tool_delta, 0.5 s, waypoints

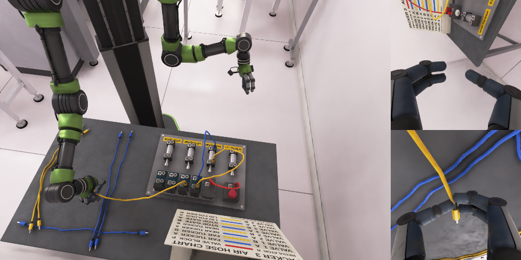R -426 1029 260, -1 100 -3, -58 -3 -81, 1, tips 0 -11 127, 12 3 129, -12 10 129. L 280 828 702, 18 47 -86, 3 88 48, 31, tips 0 24 129, 12 -24 130, -12 -24 130. Base. Camera 1073, 2 86 51, 100 -2 0

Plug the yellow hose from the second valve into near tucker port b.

R503425309464546529499t500513491i500489494m500490494 L500500500500500500501t500500500i500500500m500500500 B500500500
